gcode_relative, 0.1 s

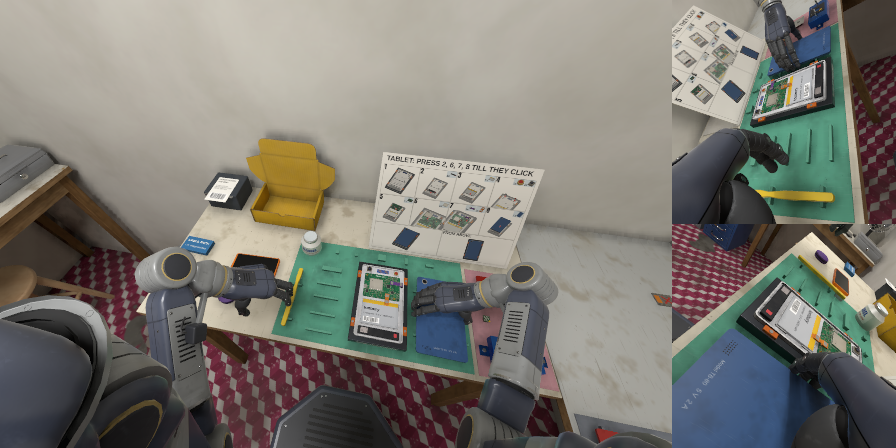R 389 -214 15, 0 1 -100, 0 100 1, 96, tips 17 -19 119, 21 114 120, 4 113 122, -13 113 119, -28 106 101. L 300 210 122, 0 0 -100, -49 87 0, 78, tips 15 0 124, 24 -93 125, 6 -93 125, -10 -40 66, -21 -39 60. Base. Camera 107 13 697, 62 11 -78, 18 -98 0

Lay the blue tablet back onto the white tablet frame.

T1 G91 G1 X-0.3 Y1.0 Z9.0
T1 M100 (thumb) -1.3 -1.1 -0.7
T2 G91 G1 X0.0 Y0.0 Z0.0 A0.0 B0.0 C0.0 S78.4
